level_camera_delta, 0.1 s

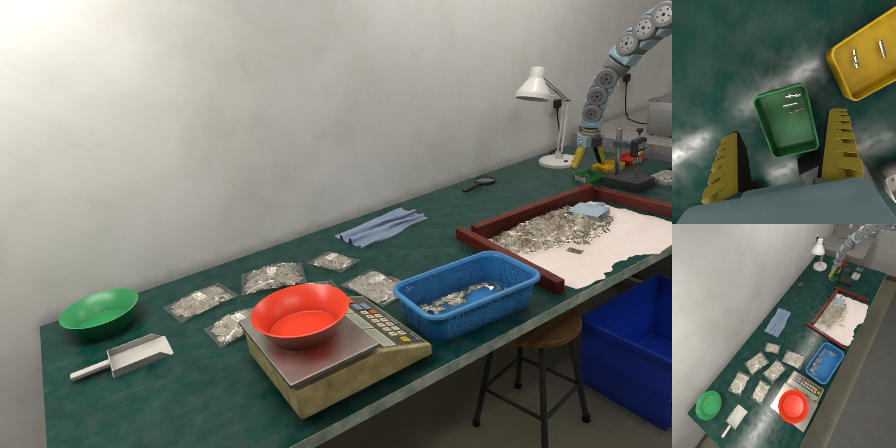R 920 696 2006, -2 100 8, 97 0 22, 92. Base. Camera 1503, -5 37 93, 99 13 0

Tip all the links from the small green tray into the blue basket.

R502518499499498500500 B500500500
